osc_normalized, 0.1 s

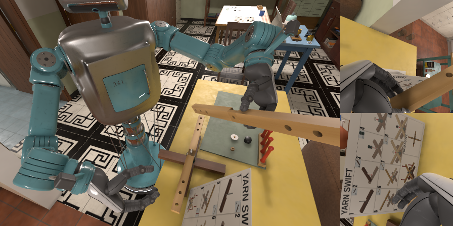R 586 -157 289, 20 97 -13, 47 -21 -86, 51, tips 15 14 124, 21 80 125, 4 80 125. L 652 70 428, 19 -98 -9, -58 -19 79, 24, tips 15 -27 124, 22 -66 125, 4 -67 125. Base. Camera 759 -207 678, -60 41 -69, 59 81 -4

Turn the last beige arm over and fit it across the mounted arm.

[0.000, 0.000, 0.000, 0.000, 0.000, 0.000, -0.06, 0.000, 0.000, 0.000, 0.000, 0.000, 0.000, 0.000, 0.000, 0.000, 0.058, -0.104, -0.012, -0.111, 0.030, 0.029, 0.81, 0.000, 0.000, 0.000, 0.000, 0.000, 0.000, 0.000, 0.000, 0.000, 0.000, 0.000, 0.000]
